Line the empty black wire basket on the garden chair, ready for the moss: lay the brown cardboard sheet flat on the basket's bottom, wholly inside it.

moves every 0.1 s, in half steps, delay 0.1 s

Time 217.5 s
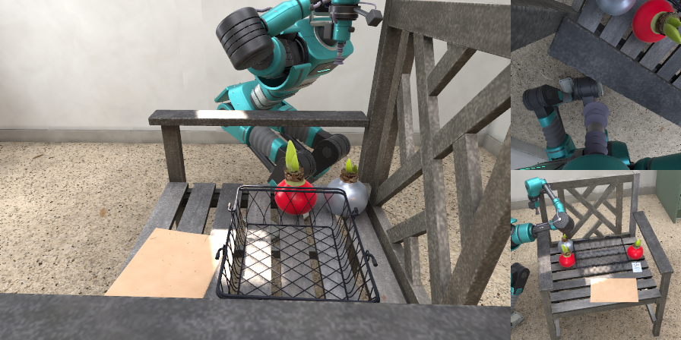C528 R550538457500600500427500432040e494521424

hold
R494508493500502500500
R483522481500506500500e481530498
R470536468500510500500
R459546458500514500500
R450550446500518500500
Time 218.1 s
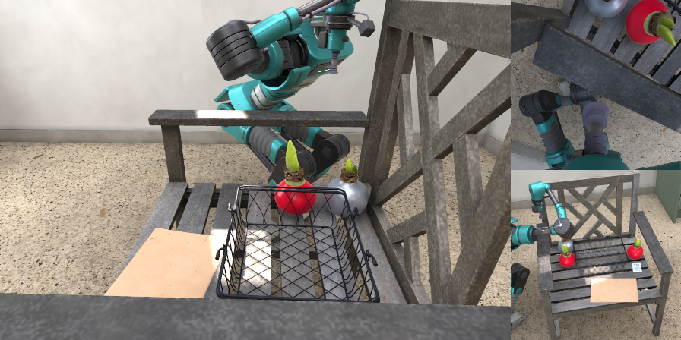C528 R545544452500600500423500436040e489526425

R443552436500522500500
R438550431500526500500
R435546429498528500500
R433542428498530500500
R431540428500532500500
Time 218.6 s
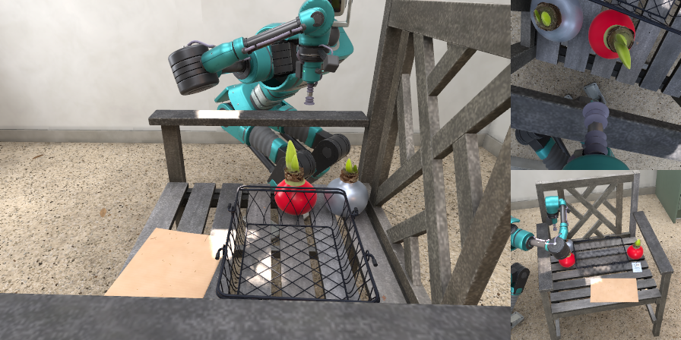C528 R529558434500600500410500456040e466538436

R431540428500534500500
R431538428499536502500
R429538429499536502500
R430538431498538500500
R428538431498538500500
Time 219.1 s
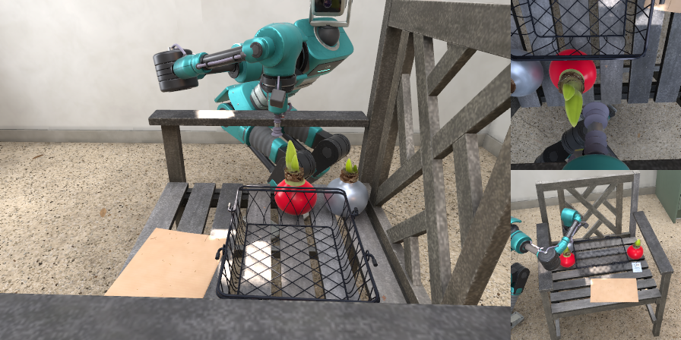C528 R511568416500600501401500484040e453541449

R428538431498538500500e489506515
R428540433500538500500e492510510
R428540433500536498500
R427544435498536500500
R427546437498536500500
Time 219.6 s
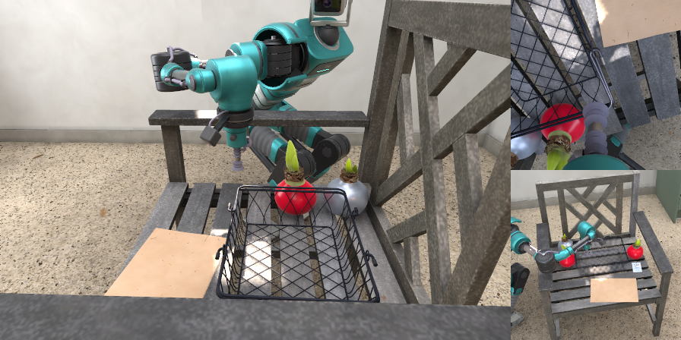C528 R488580396500600501403500523040e450542454

R430548439498534500500
R430552441498532500500
R431556443498530500500
R433562444498530500500
R441564453498526500500
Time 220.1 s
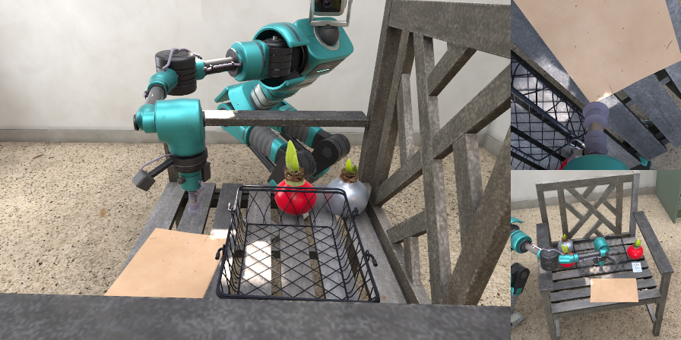C528 R467594380500600501415499552040e453542449

R451566460498520499500
R464562470498516499500
R476556477498512500500
R487544487498510500500
R494532493498506500500
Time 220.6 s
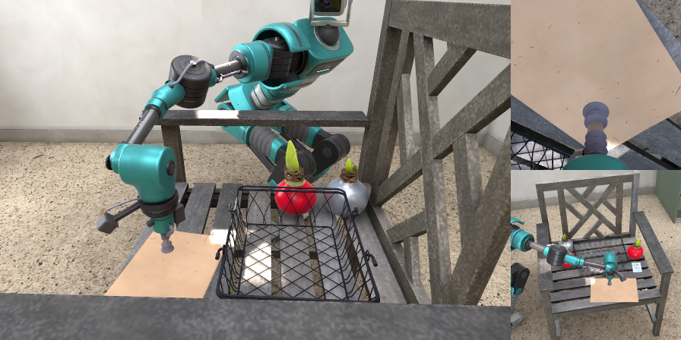C528 R456611372500600501424500565040e461545440

R499520496
R501508498498502500500
hold
hold
R500502500
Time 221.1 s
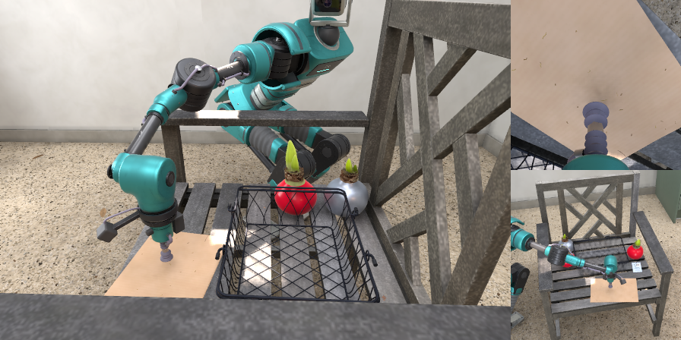C528 R455614372500600500426500567040e463547438

R500516500
R502528500
R502532500
R500528500
R500520500
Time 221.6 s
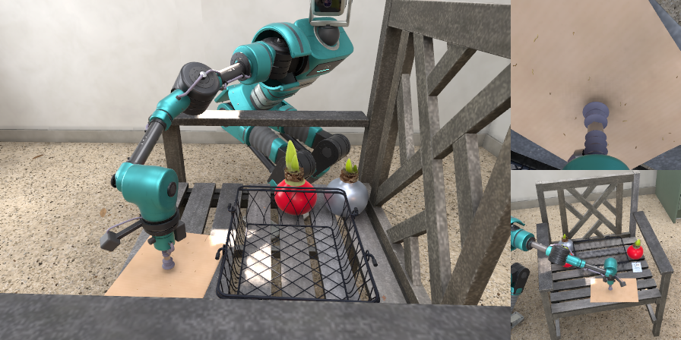C528 R456620372500600500426500567040e465549437

R500512500
hold
R500504500
R500502500500500500460
hold
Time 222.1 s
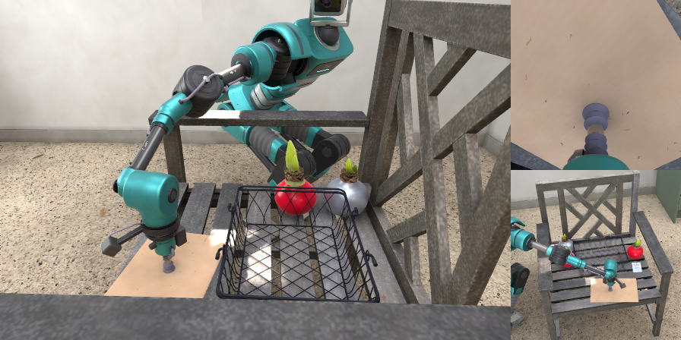C528 R456623372500600500426500567040e466550436

hold
hold
hold
hold
hold
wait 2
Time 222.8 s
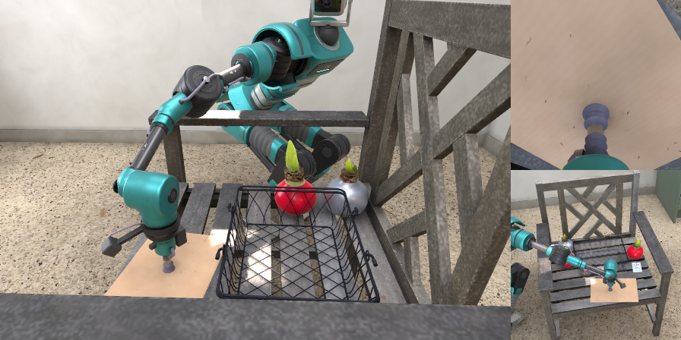C528 R456623372500600500426500567000e466550436

hold
R500484500
R500466500
R498444500
R498428499
R498410500
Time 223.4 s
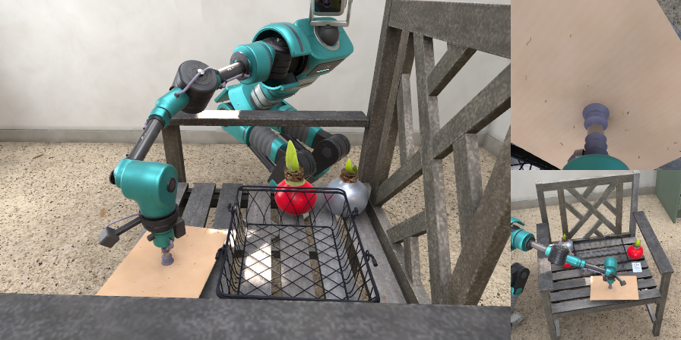C528 R456616372500600500426500567000e463547438

R500398502
R504394501
R515400501502498500500
R548420505502496500500
R580444509500494502500
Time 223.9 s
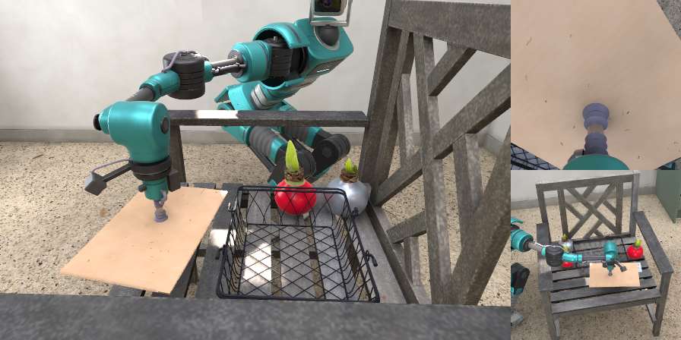C528 R457588372500600499426501567000e459542442

R599466511500492502500
R606480511502492500500
R608490511501492498500
R608496511501492498500
R606504511501492498500
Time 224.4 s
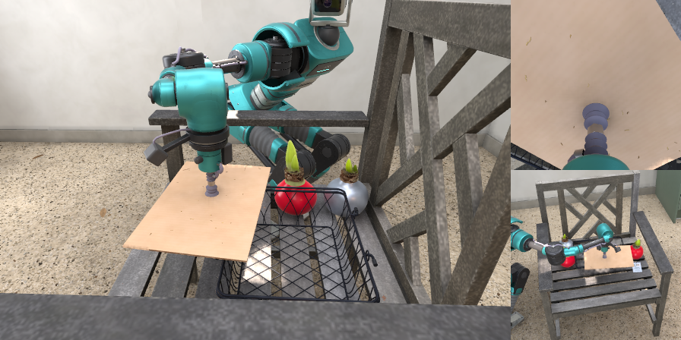C528 R483579374499600500421500562000e460541440

R606512511500494500500
R595520512500494500500
R582526509500494498500
R565530507500494498500e524502482
R547532505e519500485
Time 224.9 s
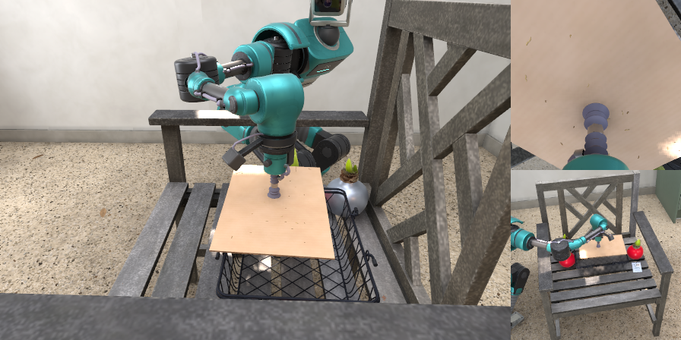C528 R510583377500600500418500557000e468542434

R528530504e512502491
R513526501
R502514501
hold
R500500500
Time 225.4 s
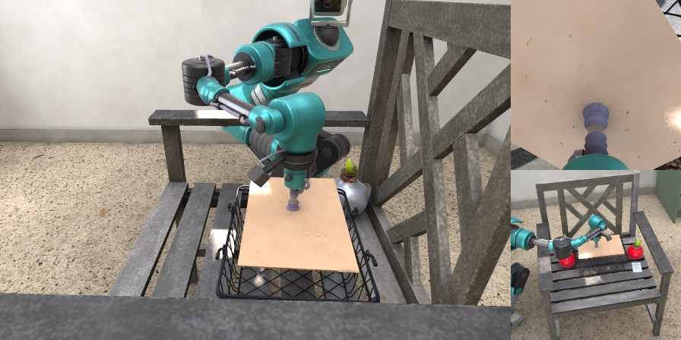C528 R517590378500600500417500556000e472543432

hold
R500502500
R500518500500498500500
R498536500
R498552499
R500564500
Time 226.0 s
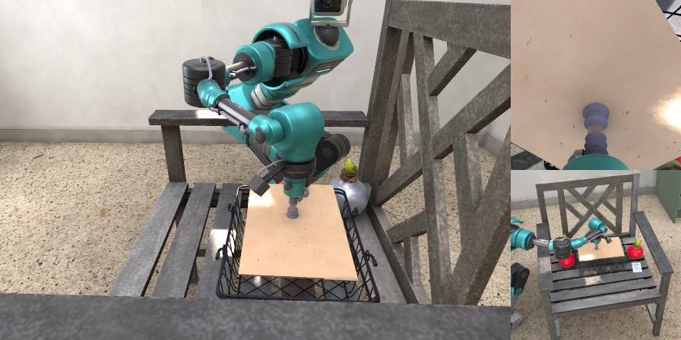C528 R517596378500600500416500555000e472544431

R500572500
R500574500
R500568500
R500556500
R500544500
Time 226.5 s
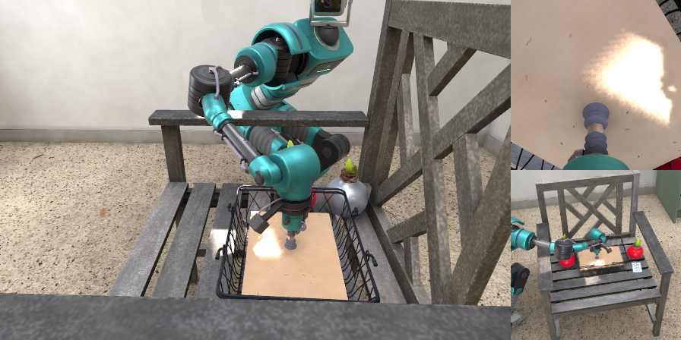C528 R517615378500600500416500555000e474548430

R500534500
R500522500
R500512500
R500506500
hold
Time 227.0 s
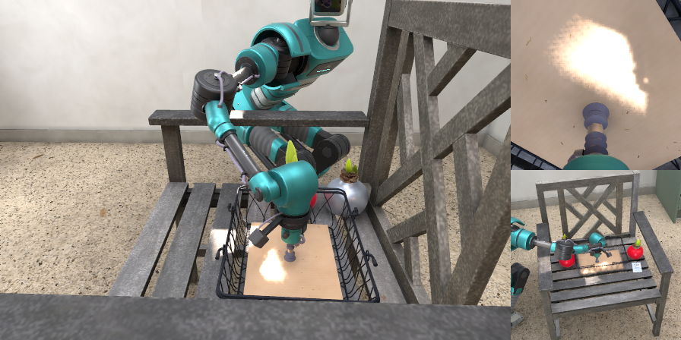C528 R517621378500600500416500555000e476551429

hold
R500504500500500500530
hold
hold
hold
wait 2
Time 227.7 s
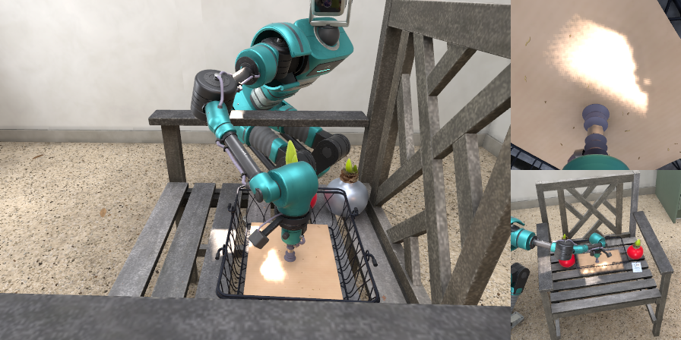C528 R517622378500600500416500555040e476551429

R498494500
R498482500
R500464500
R502448500
R500430500
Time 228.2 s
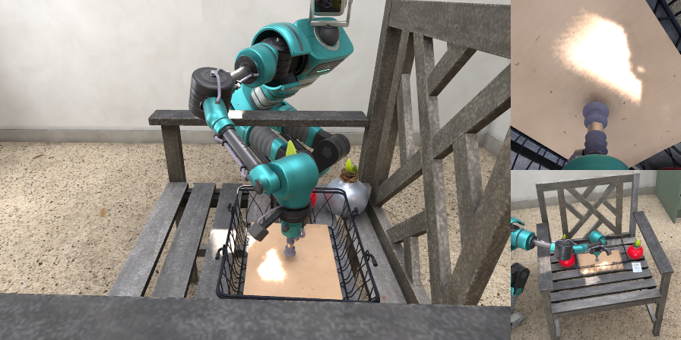C528 R517616378500600500416500555040e475549430

R500412500
R500402500
R500402500
R500412500
R500426500
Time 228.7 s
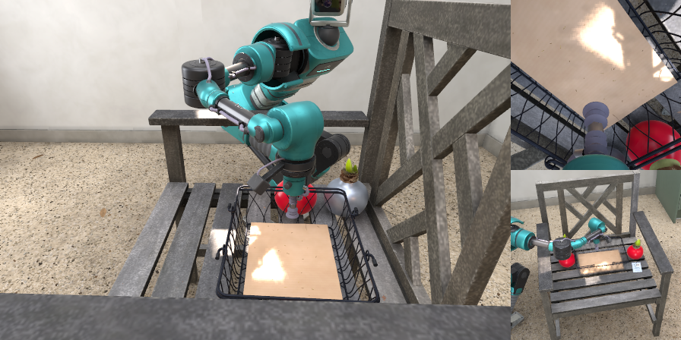C528 R517591378501600499416501555040e471544432

R500440500e503482495
R502452500
R500468500
R500488500
hold
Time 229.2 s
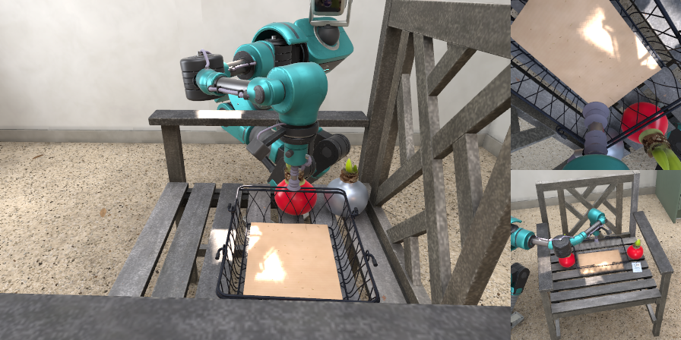C528 R517578378500600500416501555040e472541431

hold
hold
hold
hold
hold
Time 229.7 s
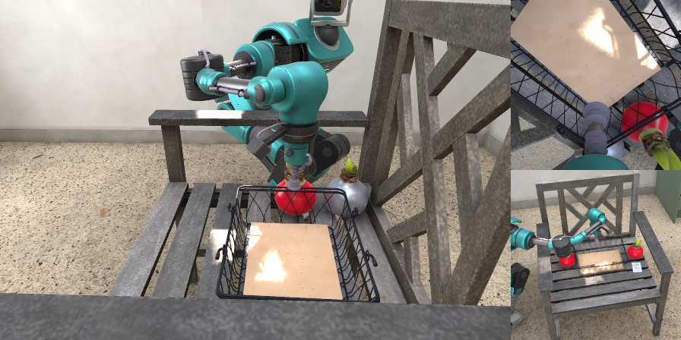C528 R517578378500600500416500555040e472541431

hold
hold
hold
hold
hold
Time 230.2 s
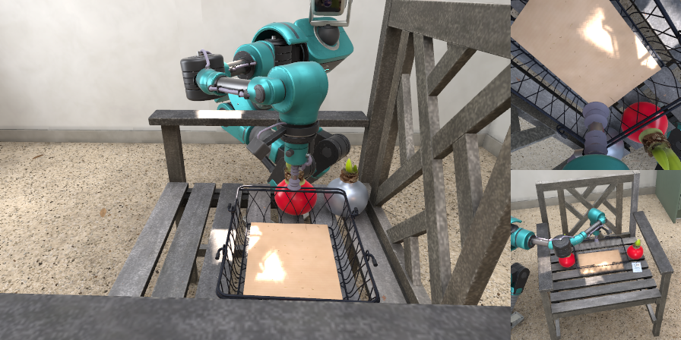C528 R517578378500600500416500555040e472541431

done
